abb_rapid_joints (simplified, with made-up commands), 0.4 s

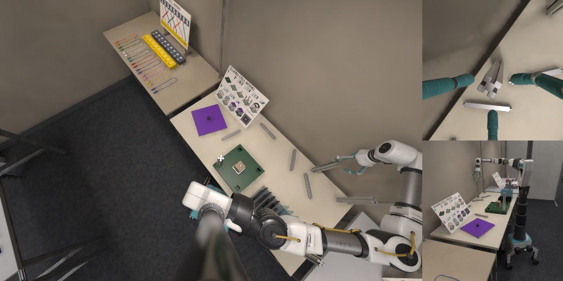R joints 104 80 -101 75 -92 87 17, 510 -599 1127, 11 -6 -99, -92 37 -12, 58, tips 0 -36 200, 31 18 200, -31 18 199. Torso joints 494. Base. Head 24 69. Camera 26 9 1993, 33 15 -93, 40 -91 -1
MoveAbsJ [103.9,79.6,-100.7,74.6,-91.7,86.7,17.0], v10, fine, tool0;
g_MoveTo 58.4;
Set_thumb [0.0,-35.7,199.9];
Set_index [30.7,17.7,199.8];
Set_middle [-30.7,17.9,199.5];
Set_torso [494.1];
Set_base [0.0,0.0,0.0];
Set_head [23.8,68.8];

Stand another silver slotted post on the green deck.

MoveAbsJ [97.4,79.1,-102.5,74.2,-90.5,78.7,17.0], v150, fine, tool0;
g_MoveTo 58.8;
Set_thumb [0.0,-35.7,199.3];
Set_index [31.0,17.6,199.7];
Set_middle [-31.1,18.2,199.8];
